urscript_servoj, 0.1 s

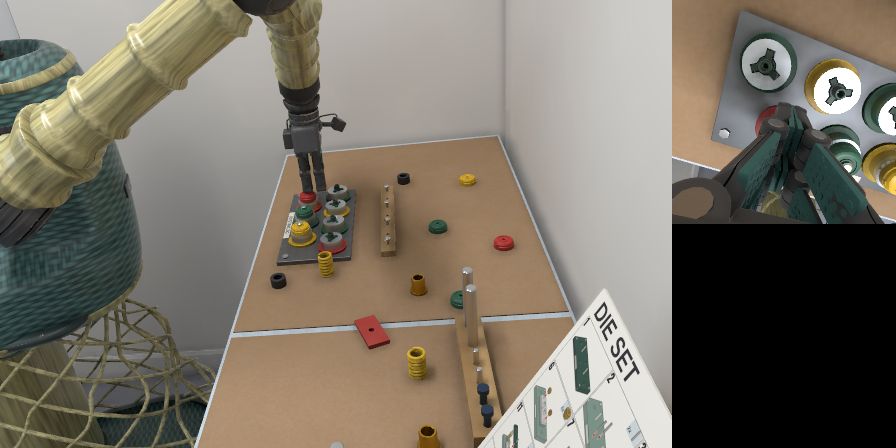R joints 124 13 54 117 -66 -54 97, 565 83 68, -1 1 -100, -20 -98 0, 0. Torso joints 533. Base. Camera 448 -1187 676, 10 87 -49, 97 -19 -13
servoj([2.1675, 0.2293, 0.9458, 2.0456, -1.1556, -0.9371, 1.6876])
rq_move(255)
set_torso([0.533])
set_base([0.000, 0.000, 0.0000])

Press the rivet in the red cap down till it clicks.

servoj([2.1591, 0.2196, 0.9346, 2.0485, -1.1805, -0.9236, 1.7082])
set_torso([0.532])
set_base([0.000, 0.000, 0.0007])
